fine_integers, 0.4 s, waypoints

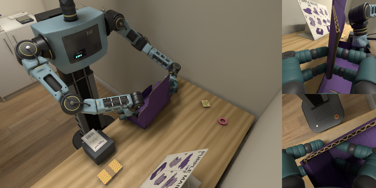R 342 45 9, -39 0 -92, 37 92 -16, 18, tips 19 -16 111, 19 18 108, -19 16 107, -19 -17 108. L 456 271 128, 40 -91 -4, -91 -40 12, 0, tips 19 7 108, 19 -6 108, -19 -9 108, -19 4 107. Base. Camera 864 -390 865, -49 52 -70, 73 68 0
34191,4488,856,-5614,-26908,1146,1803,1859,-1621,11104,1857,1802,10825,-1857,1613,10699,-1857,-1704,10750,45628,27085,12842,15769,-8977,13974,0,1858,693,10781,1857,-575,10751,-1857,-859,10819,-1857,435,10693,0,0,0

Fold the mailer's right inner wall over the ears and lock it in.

34191,4488,1456,-5709,-26901,2806,303,1860,-1536,10982,1857,1240,10467,-1857,1589,10598,-1857,-1739,10749,45497,26950,12459,15778,-8880,13878,0,1857,-255,10071,1857,525,10041,-1857,569,9843,-1857,-781,9233,80,-35,0
